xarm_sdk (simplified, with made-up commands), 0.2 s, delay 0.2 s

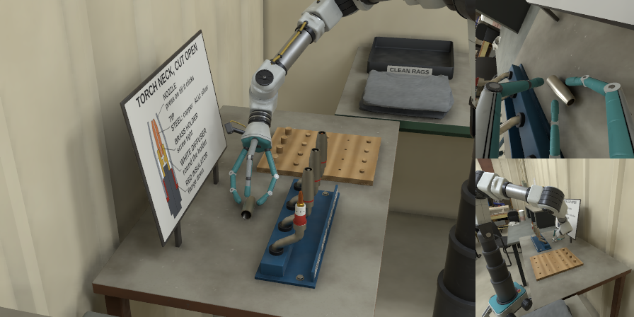R 512 -230 36, 34 74 -57, -24 -52 -82, 45, tips 0 -29 200, 25 15 199, -25 15 200. Base. Camera 831 1052 869, -20 -86 -48, -97 24 -2
arm.set_servo_cartesian([511.9, -230.5, 35.5, -125.0, -0.1, -24.5])
arm.set_gripper_position(220)
arm.move_thumb(0.0, -29.0, 199.6)
arm.move_index(25.4, 14.6, 199.3)
arm.move_middle(-24.7, 14.7, 199.8)
base.move(0.0, 0.0, 0.0)

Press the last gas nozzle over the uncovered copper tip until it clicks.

arm.set_servo_cartesian([512.2, -227.7, 30.6, -125.0, -0.2, -24.5])
arm.move_thumb(0.0, -28.3, 199.1)
arm.move_index(25.7, 14.7, 199.3)
arm.move_middle(-24.9, 14.8, 199.8)
